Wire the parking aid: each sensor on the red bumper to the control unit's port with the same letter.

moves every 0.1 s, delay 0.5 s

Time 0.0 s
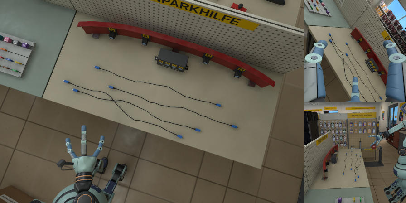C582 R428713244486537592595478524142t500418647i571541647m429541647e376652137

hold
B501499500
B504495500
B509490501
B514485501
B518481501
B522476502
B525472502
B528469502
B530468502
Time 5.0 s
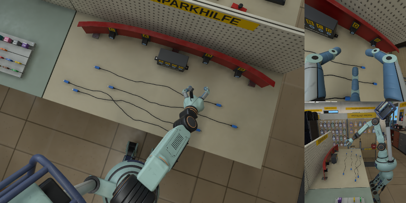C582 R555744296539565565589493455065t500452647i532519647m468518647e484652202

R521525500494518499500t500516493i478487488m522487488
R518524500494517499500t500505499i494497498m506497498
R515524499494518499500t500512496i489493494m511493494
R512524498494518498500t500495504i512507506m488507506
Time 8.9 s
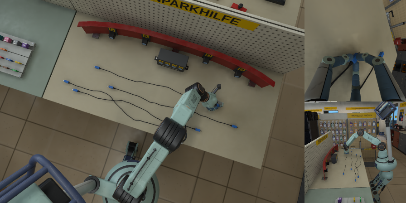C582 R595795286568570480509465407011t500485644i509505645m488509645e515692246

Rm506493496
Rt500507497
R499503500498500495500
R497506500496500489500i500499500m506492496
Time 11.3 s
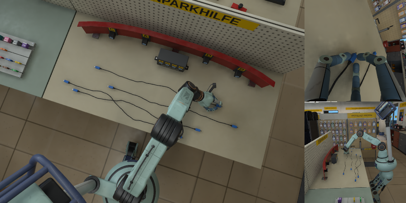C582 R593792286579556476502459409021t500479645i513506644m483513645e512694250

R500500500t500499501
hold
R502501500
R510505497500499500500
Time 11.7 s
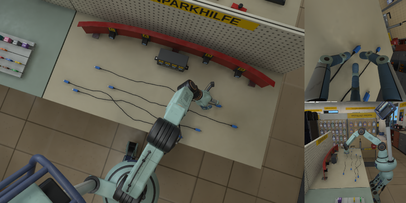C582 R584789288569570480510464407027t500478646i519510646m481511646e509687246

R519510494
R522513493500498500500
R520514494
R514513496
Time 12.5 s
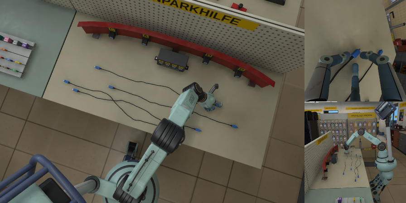C582 R592793286568571482512465407029t500477647i519511646m480512646e512688245

Rt500499503i496498500m500495501
Rt500493503i496498500m495498501
Ri496498500
Ri496497500
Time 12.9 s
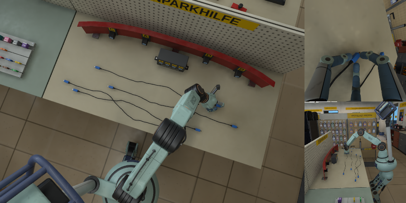C582 R594795286569571483512466407024t500483644i519511646m484513645e515690246

Rt500493504i496497500m494498502
Rt500494503i497498498m496497501
Rt500498502i493496496m501495499
hold
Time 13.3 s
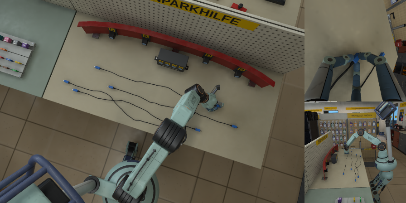C582 R594795286569571483512466407015t500488643i515509647m488512645e515691246

hold
R501506498
R501502498
R501496498
R501491498t500500501i494497497m503496498
R501485499t500504498m506496497
R500483500t500505498i496498498m505498499
R499489500t500504498i497498499m503498499
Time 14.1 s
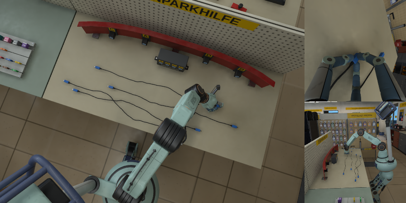C582 R594795285569570482512465407013t500487643i512507646m488511644e515691246

Rt500504498i496497498m504497498
Rt500505498i496497498m507495497
hold
Rt500506497
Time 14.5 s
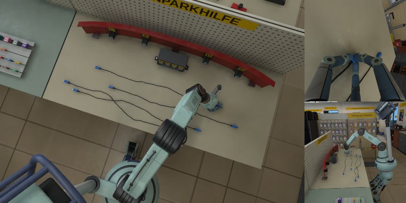C582 R595792285568571482512465407009t500485645i507504643m488509644e514688244

R500500500499500499500m507495496
R499503501498500493500
R497506501497500487500
R495508501496500484500t500507497i496497498m507494496
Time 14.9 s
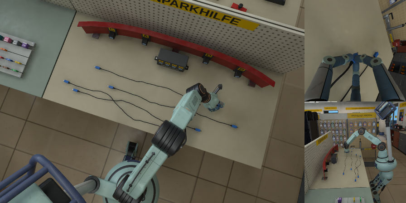C582 R595789285568571482512465407007t500486644i505503643m488509645e513687243

R496509501496500484500t500506497i497497498
R498512501497500489500t500507497
R499513501498500495500t500505498i498498499m505496497
R500508500t500502499i499499499m502499499
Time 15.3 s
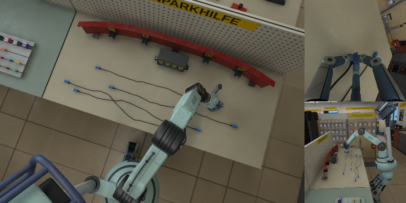C582 R595789285571568481510463408006t500487644i505502643m489510645e513688245

R500504500t500499500i501501500m499500500
Rt500497500i503502500m497501500
Rt500495500i505503500m496502500
R500500500t500492501i512507502m492502501
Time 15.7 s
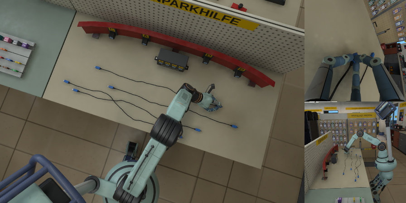C582 R594793285583551478502457410006t500487644i505502643m489510645e512695251

Rt500491502i511507503m490502502
Rt500490503i509505503m490501502
R500501500t500491503m490500502
R499495500t500491503m491500502
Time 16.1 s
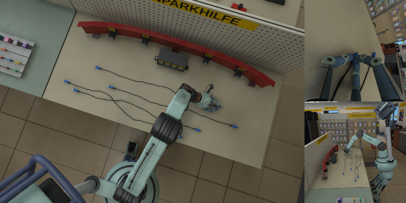C582 R594795285584549477502456410009t500485644i506503643m488511645e512697252

R497489500501499502500t500494502m494499501
R491487501502499508500t500505499i495497498m506496498
R484489501503499513500t500513496i489494495m515493494
R480492502504498516500t500503500i502501501m503500500
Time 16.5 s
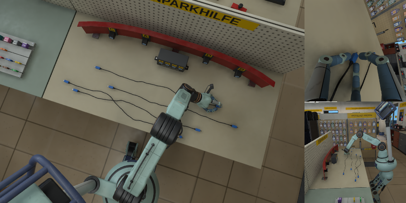C582 R594794285584549477502456410026t500479645i517510646m483513645e512697252

R481495503504498516500t500498501
R488497502503499510500
R496499501501500504500
Ri501501500
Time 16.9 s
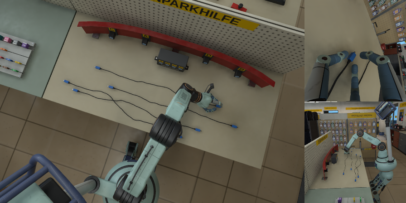C582 R592791286581554479505457410033t500474647i518510646m477512646e511692249

hold
R502501500
R510506497500499500500
R519511495500498500500
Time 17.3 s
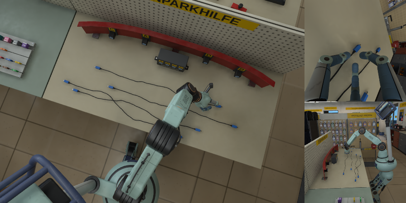C582 R584789287570570484515464408028t500477646i519511647m481511646e508684244

R523513495500497500500
R521514495
R514514496
R508513498500499500500
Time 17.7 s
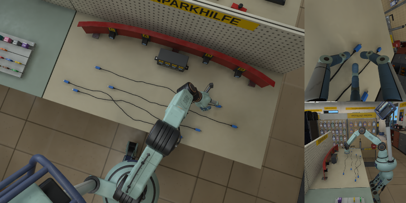C582 R584789287569571484515464408030t500477646i520511647m480511646e508684244

R505513498t500496502
R504512497t500498504i495497500m500496502
R503512497t500498504m499496502
Rt500498504i495497500m500495502
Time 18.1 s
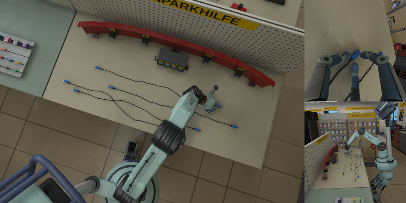C582 R593794285569571486517464408028t500479646i520511647m481512646e513688244

Rt500493503i495497499m496497501
Ri495497500m495497501
Ri496497500
Ri499500500m496497501
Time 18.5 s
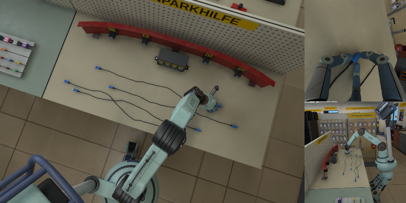C582 R594795285570570487519465408022t500485643i519511647m486513645e514689244

Rt500498502i493497496m502494498
Ri492496496m503493498
R502507497
R502502497
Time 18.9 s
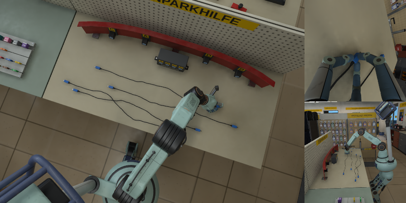C582 R594795285570570487518465408014t500487643i513507647m488512645e515689245

R502497497t500499502i492496496
R502492498t500501500m505495497
R501486499t500505498m507495497
R500483500t500508497m508495496
R499488500t500508497i499498500m508494496
hold
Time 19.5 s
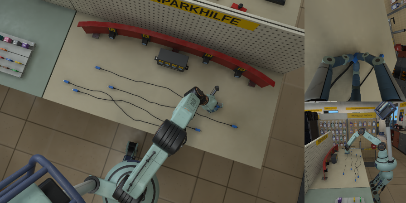C582 R594795284570570487518465408012t500486644i511506646m488510645e514689244

R500500501m507492495
Rt500507496m507491495
R500500500500500499500
R499503500499500494500
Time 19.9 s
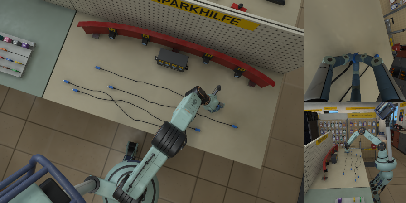C582 R595789284570571487518465408008t500486645i507504644m489509645e513685242

R498506500498500489500i500498500m507491495
R497509501497500486500
R498510501497500487500
R499511501499500492500t499507496m506490495
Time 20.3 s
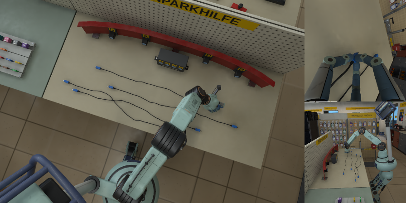C582 R595789284570571486518464408007t500487645i507503644m490510645e513685242

R499511500t499506497i500499499m505493496
R500507499500500499500t500502499i499500500m502497499
Rt500499500i501501500m499501500
R500501500t500497500i503502500m497502500
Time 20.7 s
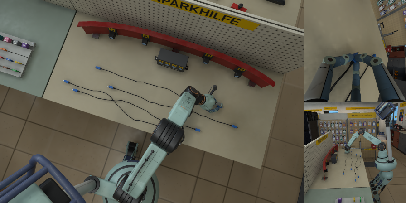C582 R594791284580558484512459410008t500487644i507503645m489509645e512688246

Rt500495500i505503500m496502500
Rt500492501i510507501m493502500
Rt500490502i509506502m493501501
Rt500489503i507505502m493500501
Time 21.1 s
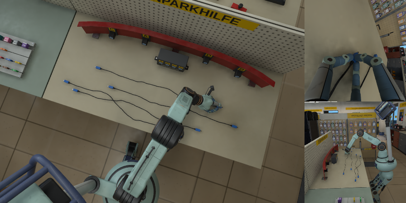C582 R594795284583554484510458410009t500486644i507503645m489510645e513693249

R500500500t500489503m493500501
R499495500t500489504m493500502
R498490501500500502500t500497502i498499499m500498500
R492486501501499505500t500507498i492496496m509495497
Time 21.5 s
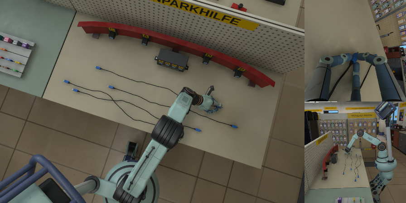C582 R594795284583554484510458410020t500482644i514507645m485512645e513693249

R485484500502498509500t500515495i486492493m516491493
R479486500502497513500t500513495i487493493m515492493
R478489501502497514500t500496502i508505504m493504503
R486494502501498510500t500492504
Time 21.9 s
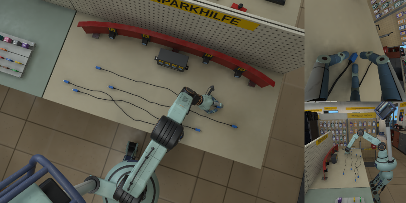C582 R594793284583554484510458410032t500474646i519510646m479512646e512692248

R495498501
hold
hold
R511506498500501500500
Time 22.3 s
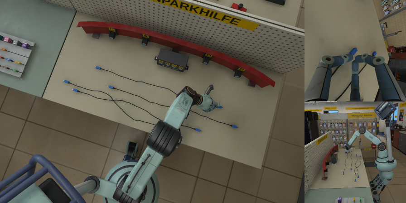C582 R587787285574566488519463409004t500486642i507504640m492504641e509683243

R521511496
R524513496500501500500
R521513497
R515513498
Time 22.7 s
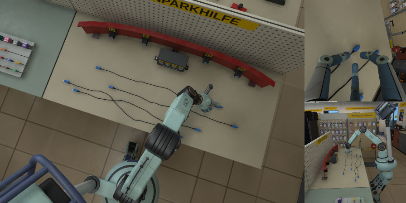C582 R584786285570570490522464409029t500477647i519511647m480511646e507680241

R508512499
R504508500
R501505499
Rt500503501i495497500m503497501
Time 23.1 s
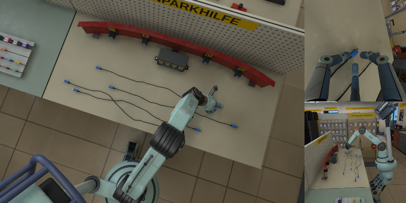C582 R592791284570571488521464409029t500477647i520511647m480511646e512684242

hold
Rt500503501i495497500m503497501
Rt500503501i495497500m503497500
Rt500503501i495497500m504496500
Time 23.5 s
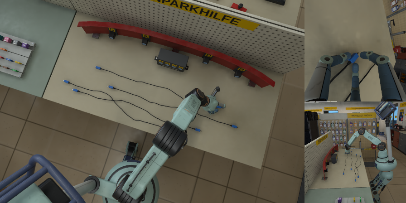C582 R595794283570570489521464409028t500479646i520511647m481512646e515687243

Rt500498501i495497500m500499500
Ri495497500
Ri495497499
Ri494497500
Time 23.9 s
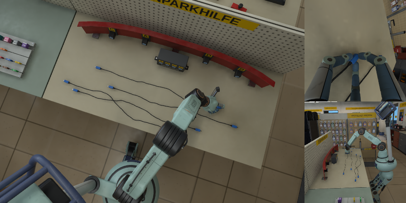C582 R595794283570570489521465409017t500485646i515508647m486510647e515687243

R500503500t500502499i495497497m504496498
Rt500505498i492496495m508494496
hold
R500501500
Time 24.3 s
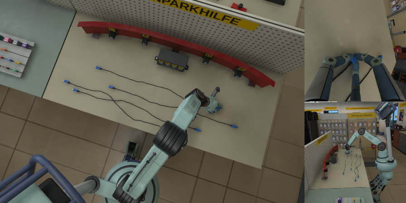C582 R596794283570570489521464409012t500485646i509505648m486510647e515687243

R500497500i491495494
R500493500t500505498i490495495m508494496
R499489500t500507497i493496496m509493495
R499485500t500508496i496498498m510492494
R500483500t500509496i496498498m511492493
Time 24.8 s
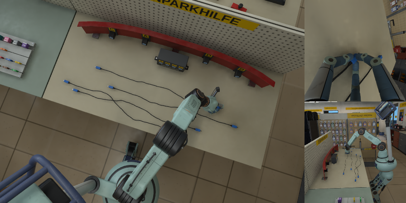C582 R596795283570570489521464409010t500486646i509505647m487509646e515687243

R500486500m511491493
R500493500i497498498
hold
hold
